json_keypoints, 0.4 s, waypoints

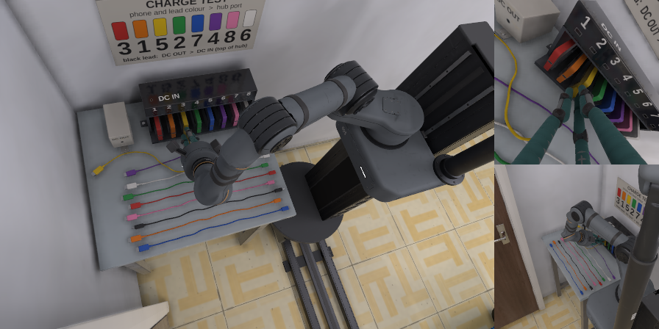R 568 -189 66, 1 -82 -58, 0 -58 82, 15. Base. Camera 678 266 960, -27 -32 -91, -94 30 17
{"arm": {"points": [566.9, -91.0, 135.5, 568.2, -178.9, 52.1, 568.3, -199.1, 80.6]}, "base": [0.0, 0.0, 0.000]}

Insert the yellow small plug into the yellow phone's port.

{"arm": {"points": [567.6, -92.3, 135.1, 567.7, -176.2, 45.7, 568.2, -204.9, 86.6]}, "base": [-0.1, 0.0, 0.000]}
